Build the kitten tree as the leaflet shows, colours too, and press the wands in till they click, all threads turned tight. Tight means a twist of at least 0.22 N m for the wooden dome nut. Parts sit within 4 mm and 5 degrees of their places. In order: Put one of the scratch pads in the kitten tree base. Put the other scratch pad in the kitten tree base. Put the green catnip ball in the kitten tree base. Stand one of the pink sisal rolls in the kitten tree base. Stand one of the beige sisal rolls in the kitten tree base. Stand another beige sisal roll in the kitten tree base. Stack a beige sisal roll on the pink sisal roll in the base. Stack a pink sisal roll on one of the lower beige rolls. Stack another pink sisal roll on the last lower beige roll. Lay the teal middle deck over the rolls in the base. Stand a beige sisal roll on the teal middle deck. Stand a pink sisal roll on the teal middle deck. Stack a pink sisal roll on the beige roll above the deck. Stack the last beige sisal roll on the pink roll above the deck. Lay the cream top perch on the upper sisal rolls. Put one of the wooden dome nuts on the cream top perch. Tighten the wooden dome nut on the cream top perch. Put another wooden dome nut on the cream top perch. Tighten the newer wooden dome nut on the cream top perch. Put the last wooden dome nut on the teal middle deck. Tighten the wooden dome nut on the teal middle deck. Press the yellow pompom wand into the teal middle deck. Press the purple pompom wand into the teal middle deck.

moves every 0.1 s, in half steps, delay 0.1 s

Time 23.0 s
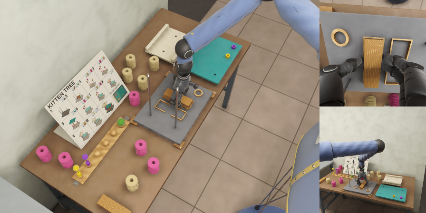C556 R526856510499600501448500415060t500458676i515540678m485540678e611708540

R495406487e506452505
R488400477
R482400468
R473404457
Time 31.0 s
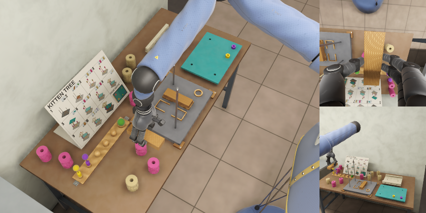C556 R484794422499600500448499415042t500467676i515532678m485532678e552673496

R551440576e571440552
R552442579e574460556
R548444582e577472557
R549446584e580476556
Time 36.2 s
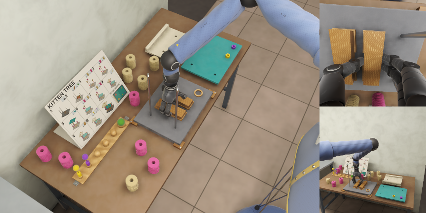C556 R512859495502600500448501415042t500467676i515532678m485532678e591709531

R500500500500500500500
hold
hold
R501496498
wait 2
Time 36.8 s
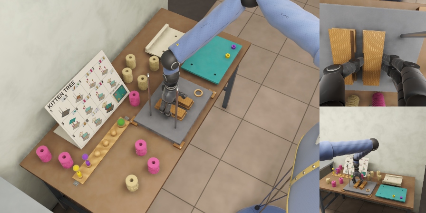C556 R512859495501600500448500415042t500467676i515532678m485532678e591709532

hold
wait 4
Rt500516496i500488497m500487497
Rt500505499i500496499m500496499
Rt500499500i500501500m500501500
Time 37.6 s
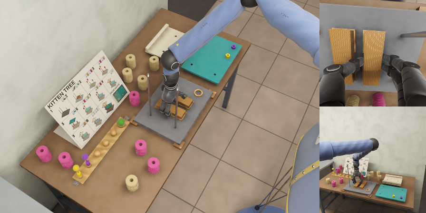C556 R512859495502600500448501414043t500466676i515532678m485532678e591709532

Rt500498500i500502500m500502500
Rt500497500i500503500m500503500
Rt500496500i500505500m500505500
Rt500494500i500507500m500507500
Rt500496500i500505500m500505500
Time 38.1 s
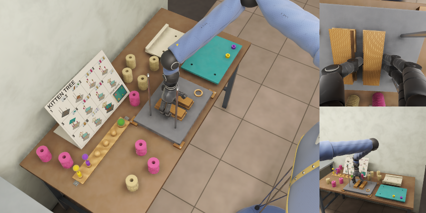C556 R512859495502600500448501415051t500462676i515536678m485536678e591709532

hold
hold
R501492498
R501478498
R501458498i500499500m500499500
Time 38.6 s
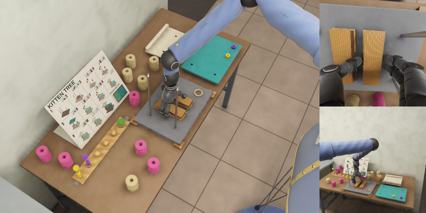C556 R512858495502600500448501415059t500459676i515540678m485540678e591709532

R501432498
R499410497e514454508
R498396495500494500500e515442507
R495392491500486500500e513440506
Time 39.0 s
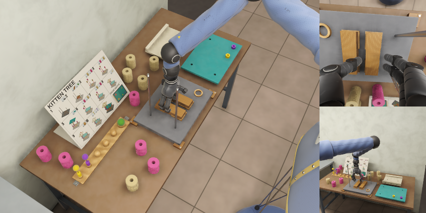C556 R511845495501600500448501414058t500459676i515540678m485540678e595701534

R491390487499478497500
R482390485499470497500
R472396485501466498500e484444486
R459402484501464498500e472440479
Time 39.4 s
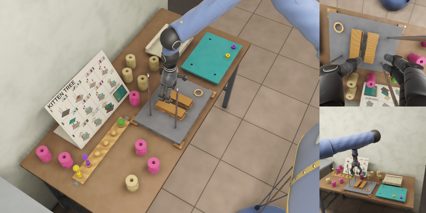C556 R510824494501600500460500409058t500459676i515540678m485540678e597688534

R440416481500462500500
R423432480500462500500
R410456481500462500500
R402476484502464501500
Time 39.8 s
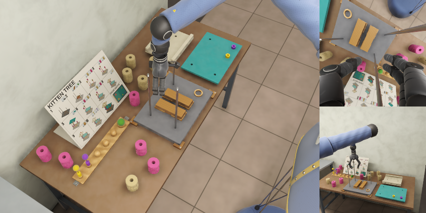C556 R496803490501600500490500400058t500459676i515540678m485540678e589677528

R397496484502464501500e412494438
R398514482502466501500
R403530482501468503500
R409546483501472503500
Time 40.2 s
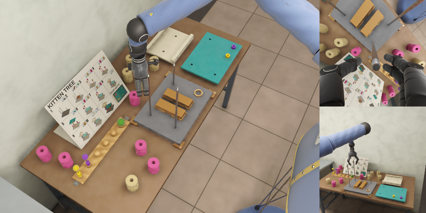C556 R474802487501600500517500402058t500459676i515540678m485540678e570675515

R420564483501484503500
R430578479501494503500
R447590480e442568445
R460596482
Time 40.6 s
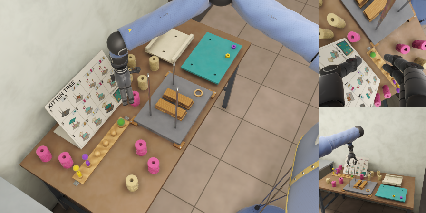C556 R455816483502600499531499405058t500459676i515540678m485540678e554685501

R473602483
R481604485
R490600489
R495586491
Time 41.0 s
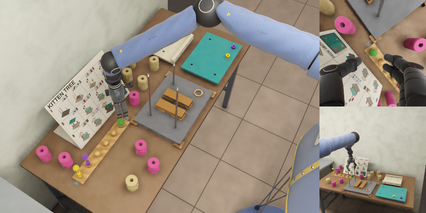C556 R448838480502600499531499405058t500459676i515540678m485540678e544701491

R502558496
R503532497
R503514499
R503506499
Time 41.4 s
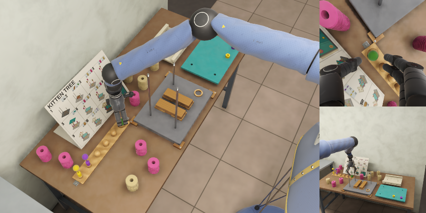C556 R447852479501600500531499405058t500459676i515540678m485540678e542711487

R501504498
hold
hold
hold
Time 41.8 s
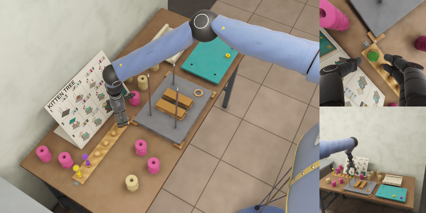C556 R446854479500600500531500405058t500459676i515540678m485540678e542713487

hold
R503498497
R503508497
R501520498500498500500
R501532498e491526476
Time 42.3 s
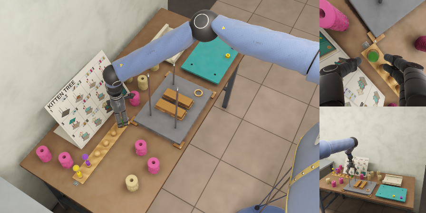C556 R447855479500600500531500405058t500459676i515540678m485540678e542713487

R501538498t500504500i500496500m500496500e491534476
R501532498t500511500i500488500m500488500e494536480
R502522496t500511500e497530483
R503508499t500512500i500488500m500488500e497518488
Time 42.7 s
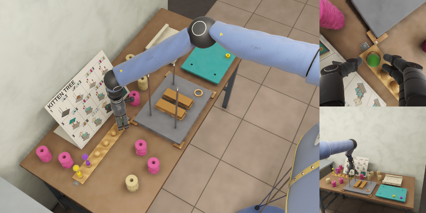C556 R447863479501600500532499405051t500462676i515536678m485536678e541718484

Rt500503500i500498500m500498500e498512490
Rt500512497i500491498m500491498
Rt500520493i500485495m500484495
Rt500524491i500482494m500481494
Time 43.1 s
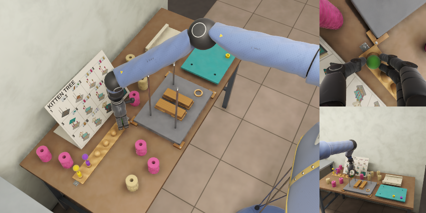C556 R447864479500600500532500405033t500472676i515527678m485527678e541719484

Rt500522491m500481493
Ri500482495m500480494
Rt500520493i500484495m500481494
hold
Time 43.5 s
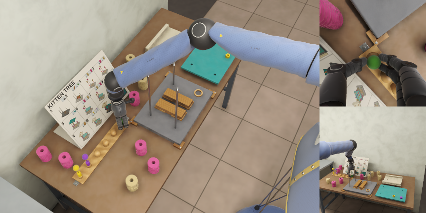C556 R447864479500600500532500405029t500474676i515525677m485527678e541720484

Rt500519493i500485495m500482494
R502494496t500518494i500486496
R502478496i500487496m500483495
R503458499t500517494
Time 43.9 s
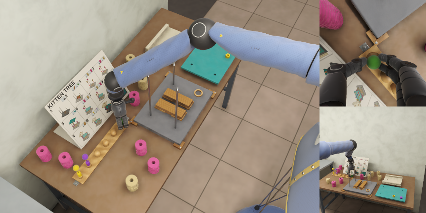C556 R447864479500600500532500405029t500474676i515524677m485527678e541719484

R505432509i500488496m500484495
R513414519500500500500t500516494i500489496
R522404539e524438539
R530410551t500518494i500488497m500483495e527440541
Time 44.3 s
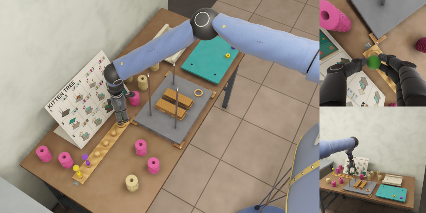C556 R448851481500600500532500405029t500474676i515523677m485527678e544710490

R534416560e533448544
R541422565e539452549
R547424565e546452549
R554428564t500516494i500490496e550458549
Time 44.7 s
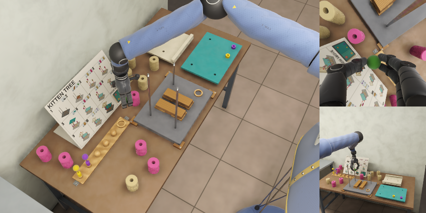C556 R455833494499600500532500405028t500474676i515523678m485527678e554695502

R562438561m500484495e554464549
R570446558t500515495i500490497e561462550
R583460549i500490497m500485495
R594474541t500516494i500489496m500484495e582496562
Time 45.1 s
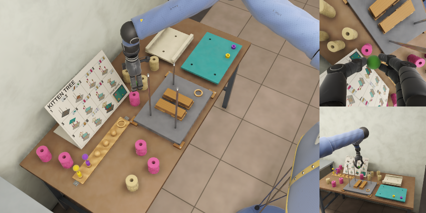C556 R468820508499600500532500405029t500474676i515524678m485526678e568684515

R600490531e591522566
R605506521e588520558
R606518513e579514547
R604524508t500515495i500489497m500486496e579514543
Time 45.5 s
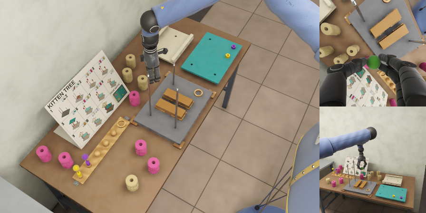C556 R490818516499600500532500405029t500474676i515525678m485526678e589684530

R606530504e576514537
R603530505t500512496i500491497m500487496
R601530509t500513496
R602534512i500490497m500486496
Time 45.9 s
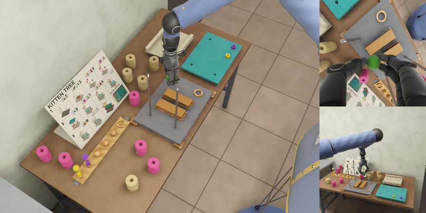C556 R513824518500600500532500405029t500473676i515525678m485526678e607686539

R601540511t500514495e590546530
R598544512e585548526
R591550513
R580558512
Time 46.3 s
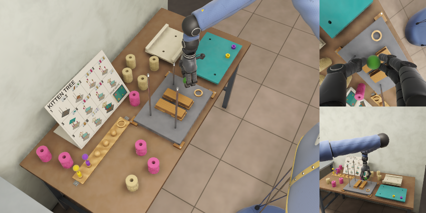C556 R535834521500600500532500405030t500473676i515525678m485526678e627694545

R567570508
R545568507
R524550505
R511530501t500517494i500488496m500484495
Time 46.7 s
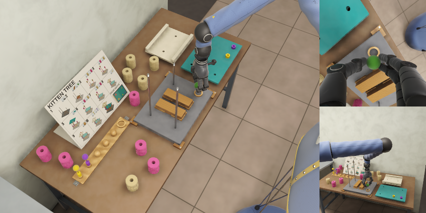C556 R549848524500600500532499405030t500473676i515525678m485526678e636701547

R502514496t500518494i500487496e504524500
R502506496e511528501
R503502499e504518500
R501500498t500517494e500504500
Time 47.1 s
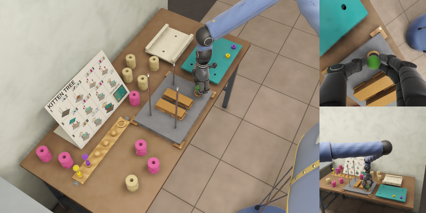C556 R551854524501600499532499405029t500474676i515525678m485526678e637706547

hold
hold
hold
hold
R502508496
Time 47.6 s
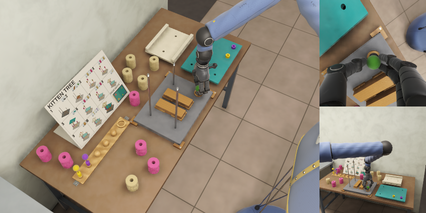C556 R551854524500600499532499405029t500474676i515525678m485526678e637706547

R501520494t500513495i500491497m500488496
R500522496t500504499i500497499m500496499
R501518498t500499500i500501500m500501500
R503508499t500498500i500502500m500502500
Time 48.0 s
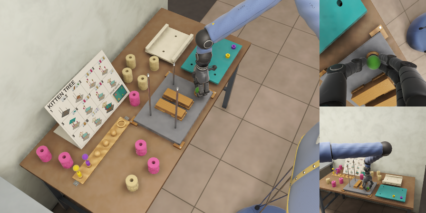C556 R551858524501600499532499405030t500473676i515525678m485527678e636708547

Rt500497500i500503500m500503500
R502496496t500496500i500504500m500504500
Rt500491500i500509500m500508500
Rt500493500
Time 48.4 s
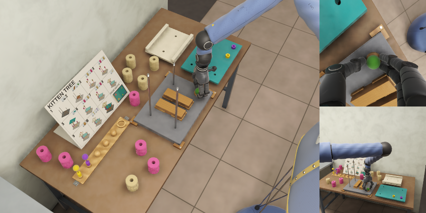C556 R551859524500600500532499405037t500469676i515528678m485530678e636709547

Ri500506500
hold
hold
R501478498
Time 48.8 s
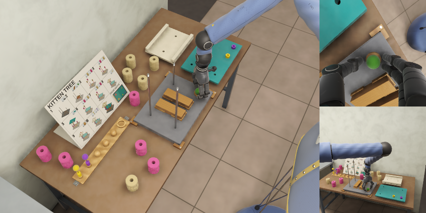C556 R551859524500600500532499405051t500462676i515536678m485537678e635709547

R501456498t500496500i500505500m500504500
R495432496501500503500t500490500i500511500m500510500
R486418492500502504500i500510500e518468504
R463420481497504507500
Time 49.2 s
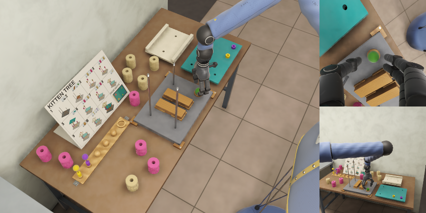C556 R550849523499600500532500405063t500456677i515542678m485542678e639706547

R435426470495504511500
R419440465495506515500
R410452466494506517500t500499500
R403464471495506520500e465496495
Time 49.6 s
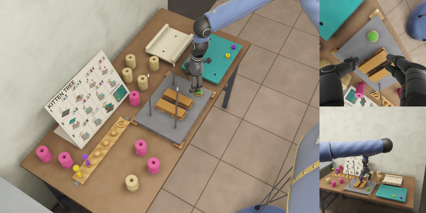C556 R535835517489599497528500404071t500453676i515546678m485546678e638701547

R398474478495508520500
R397486486494508522500
R395500494494506523500
R395510503495506524500e460526491
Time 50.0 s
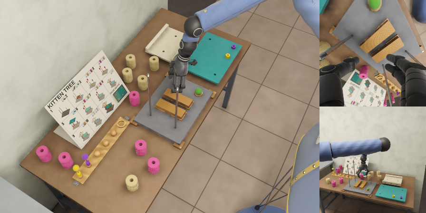C556 R512831513475597494523500403072t500452676i515546678m485546678e630701546

R396518507496508523500
R397522508496508523500
R400528507499508522500
R410536505500506520500e451542482
